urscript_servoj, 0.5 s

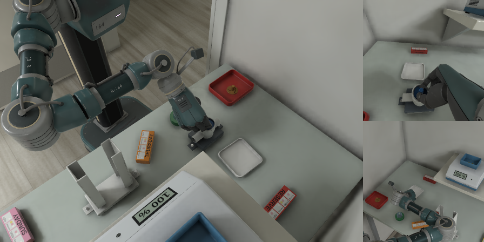R joints 79 40 -87 120 36 -81 122, 552 -22 81, 24 41 -88, 87 -49 0, 3, tips 15 33 124, 16 57 126, 7 44 68, -10 42 60, -21 40 55. Torso joints 556. Camera 800 -410 738, -38 43 -82, 75 66 -1
servoj([1.3825, 0.7050, -1.5195, 2.0946, 0.6291, -1.4183, 2.1275])
rq_move(248)
set_thumb([0.015, 0.033, 0.124])
set_index([0.016, 0.057, 0.126])
set_middle([0.007, 0.044, 0.068])
set_ring([-0.010, 0.042, 0.060])
set_little([-0.021, 0.040, 0.055])
set_torso([0.556])

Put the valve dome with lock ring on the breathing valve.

servoj([1.4042, 0.7228, -1.4996, 2.1084, 0.6744, -1.4169, 2.0900])
rq_move(229)
set_thumb([0.015, 0.029, 0.124])
set_index([0.015, 0.064, 0.126])
set_middle([0.007, 0.045, 0.069])
set_ring([-0.010, 0.042, 0.062])
set_little([-0.022, 0.040, 0.056])
